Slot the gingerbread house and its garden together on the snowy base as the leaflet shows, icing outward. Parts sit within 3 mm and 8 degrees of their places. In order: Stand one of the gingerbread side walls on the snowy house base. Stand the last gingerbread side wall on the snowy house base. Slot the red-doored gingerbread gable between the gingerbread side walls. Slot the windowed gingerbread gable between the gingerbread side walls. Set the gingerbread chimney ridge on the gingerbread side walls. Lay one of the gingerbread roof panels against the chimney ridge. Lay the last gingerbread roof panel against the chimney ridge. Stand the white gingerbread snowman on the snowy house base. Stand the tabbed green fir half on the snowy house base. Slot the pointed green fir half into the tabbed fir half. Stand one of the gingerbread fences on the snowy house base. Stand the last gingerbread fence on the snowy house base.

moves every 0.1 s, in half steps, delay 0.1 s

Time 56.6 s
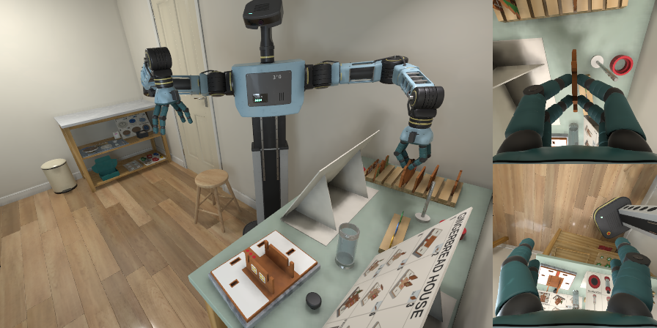C526 R428560457500600500551500586112t519434631i519566631m481566631r481434631e393532519 L628601433501600500565500424002t519509631i519490631m481492631r481510630e642534507

L484496497
hold
L499498503
hold
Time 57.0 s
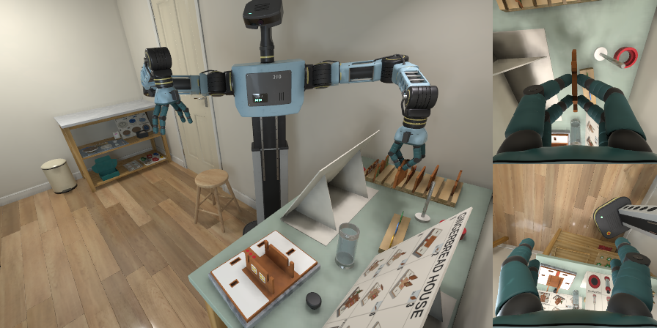C526 R428560457500600500551500586112t519434631i519566631m481566631r481434631e393532519 L625600432500600500565500424002t519509631i519490631m481492631r481510630e641534506

hold
B502498501
B508491502
B517481505
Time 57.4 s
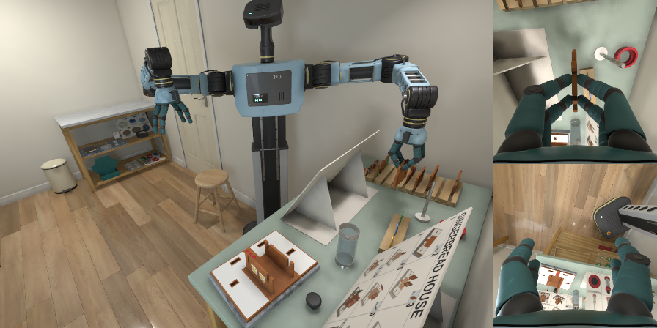C526 R428559456500600500551500586112t519434631i519566631m481566631r481434631e392532518 L625600431500600500565500424002t519509631i519490631m481492631r481510630e640534505

B526472507
Lm500512495 B533465509
B538459511
B541455512
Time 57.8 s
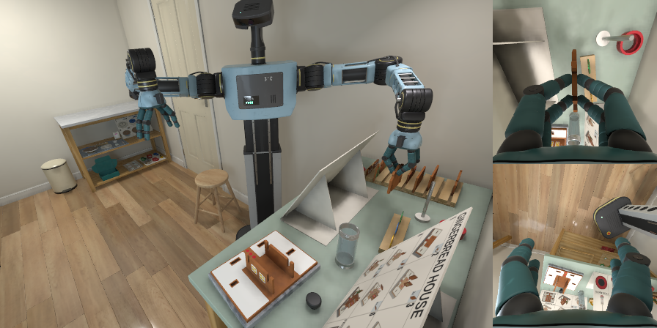C526 R415560439500600500549500587112t519434631i519566631m481566631r481434631e378532501 L612600420500600500567500426002t519509631i519490631m481492631r481510630e626534495

B542454512
B542455512
B539457512
B534462510
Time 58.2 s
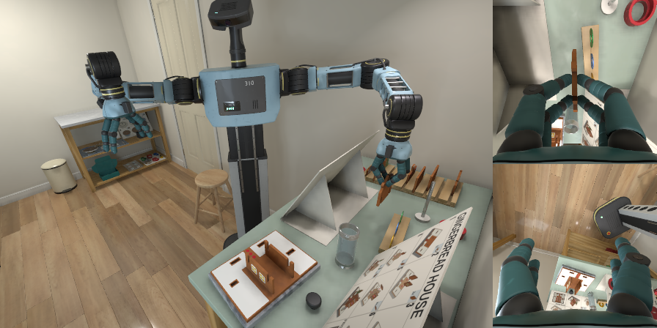C526 R399560418500600500546500589112t519434631i519566631m481566631r481434631e360532478 L597600406500600500570500428002t519509631i519490631m481492631r481510630e609534481

B528470508
B520478505
B511488503
hold
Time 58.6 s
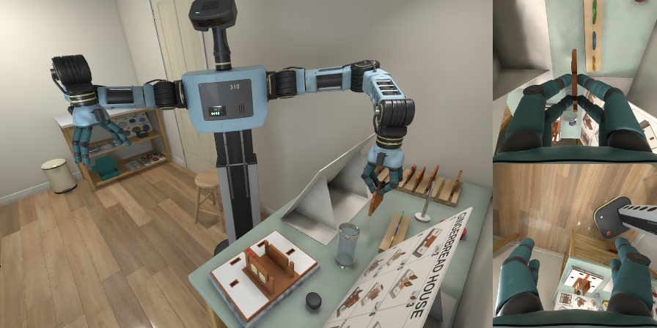C526 R391560406500600500544499590112t519434631i519566631m481566631r481434631e352532466 L589600398500600500571500430002t519509631i519490631m481492631r481510630e600534474

hold
hold
hold
hold
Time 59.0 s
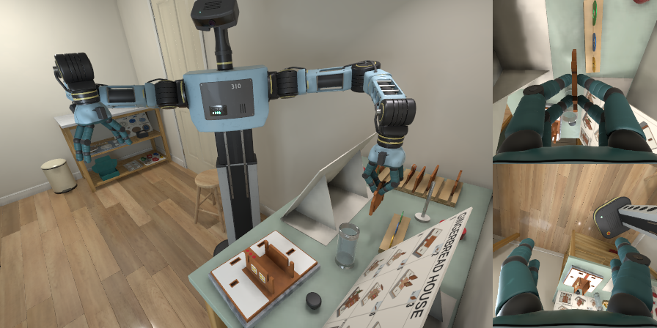C526 R392560407500600500544500590112t519434631i519566631m481566631r481434631e352532466 L591600399500600500571500430002t519509631i519490631m481492631r481510630e600534474

hold
hold
hold
hold
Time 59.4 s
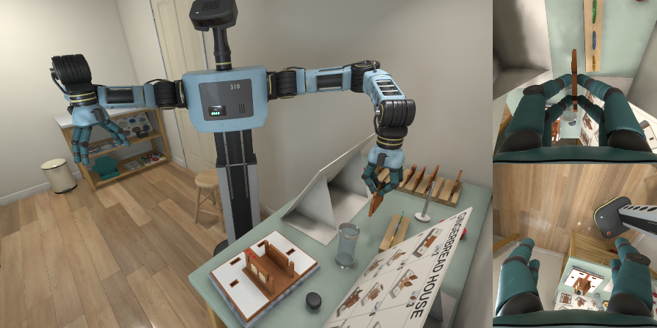C526 R392560407500600500544500590112t519434631i519566631m481566631r481434631e352532466 L590600398500600500571500430002t519509631i519490631m481492631r481510630e600534474

hold
hold
hold
L493494498
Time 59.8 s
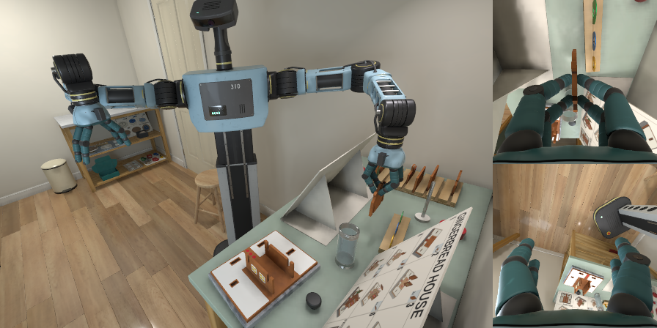C526 R392560407500600500544500590112t519434631i519566631m481566631r481434631e352532466 L590600398500600500571500430002t519509631i519490631m481492631r481510630e600534474

L483486493
L461470480
L437456465
L410448449500502500500
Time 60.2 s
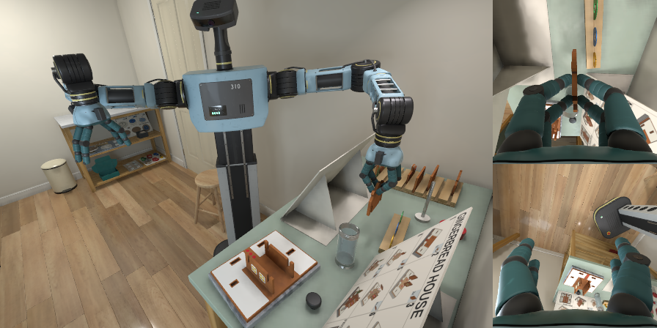C526 R392560407500600500544500590112t519434631i519566631m481566631r481434631e352532466 L585596395500600500571500430002t519509631i519490631m481492631r481510630e598532470

L389448440
L373460435500504500500
L367472435500506500500e434474409
L360488441500508500500e426478412
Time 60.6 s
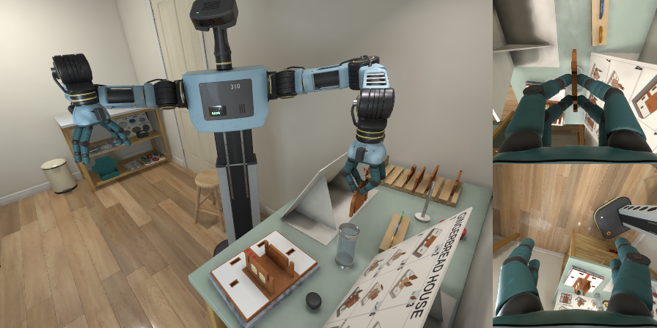C526 R392560407500600500544500590112t519434631i519566631m481566631r481434631e352532466 L565589384501600501570500428002t519509631i519490631m481492631r481510630e590528456

L359498448498510501500
L355508462498510501500
L353516474499510503500
L352522485499510503500
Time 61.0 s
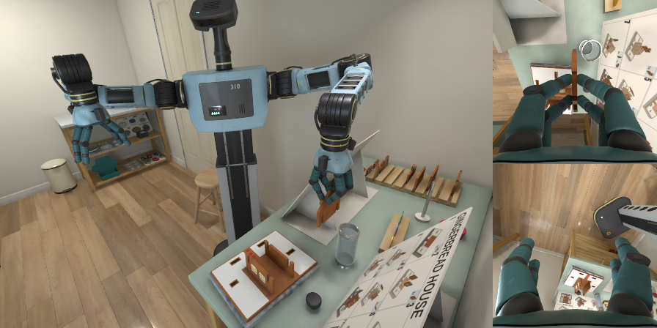C526 R392560407500600500544500590112t519434631i519566631m481566631r481434631e352532466 L541590376501600501565500424002t519509631i519490631m481492631r481510630e577526443

L352528489499510503500
L357532491498508501500
L366536492498508501500
L383540493i500513494m500511495r500488495
